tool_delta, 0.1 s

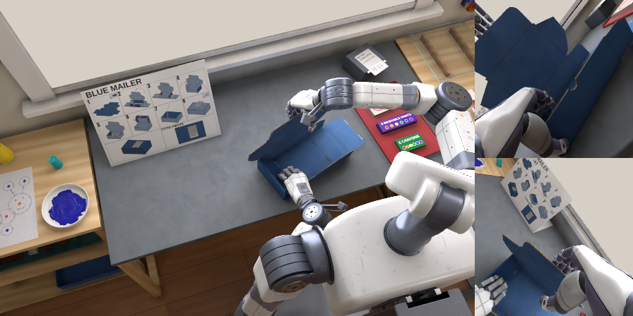R 190 1063 666, 9 99 -9, -68 13 72, 58, tips 15 10 125, 21 83 126, 4 83 126, -12 83 122, -28 86 110. L 181 1302 560, -26 90 34, 14 38 -91, 61, tips 15 -9 124, 21 -84 125, 4 -85 126, -12 -83 122, -28 -87 109. Base. Camera 1349, 0 89 46, 100 0 0

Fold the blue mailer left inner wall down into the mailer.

R500500501500500500499t500500500i500499499m500500500r500500500l500500500 L500500501500500500499t500499500i500500500m500500500r499498500l500500500 B500500500
